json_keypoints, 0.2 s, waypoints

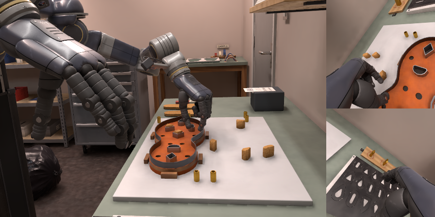R 417 -442 216, 0 0 -100, 100 0 0, 96, tips 15 -12 123, 21 106 124, 4 106 125, -13 107 122, -28 104 102. L 500 34 74, -2 -2 -100, -87 50 1, 11, tips 16 -29 124, 15 -67 125, 7 -44 74, -10 -41 65, -21 -39 59. Base. Camera 593 -780 331, -21 95 -24, 98 20 -6
{"right": {"points": [417.6, -442.6, 335.6, 359.3, -442.4, 215.7, 475.3, -442.4, 215.4], "thumb": [14.9, -12.0, 123.1], "index": [21.1, 105.6, 124.2], "middle": [3.9, 106.3, 125.3], "ring": [-12.5, 106.7, 121.6], "little": [-28.1, 104.3, 102.2]}, "left": {"points": [503.1, 37.1, 193.9, 486.7, 42.0, 74.1, 513.7, 26.6, 73.8], "thumb": [15.5, -29.4, 124.3], "index": [15.3, -67.3, 125.5], "middle": [6.6, -43.7, 74.1], "ring": [-9.7, -40.7, 65.4], "little": [-21.4, -39.0, 59.4]}, "base": [0.0, 0.0, 0.000]}

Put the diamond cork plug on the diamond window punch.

{"right": {"points": [418.2, -443.3, 334.5, 360.0, -443.1, 214.6, 476.0, -443.1, 214.4]}, "left": {"points": [550.8, 11.4, 180.5, 534.1, 15.6, 60.6, 566.8, 6.9, 60.5], "thumb": [15.6, -26.1, 124.3], "index": [15.1, -67.1, 125.5], "middle": [6.5, -43.9, 74.2], "ring": [-9.7, -40.9, 63.9], "little": [-20.8, -39.5, 59.1]}, "base": [0.0, -0.2, 0.000]}
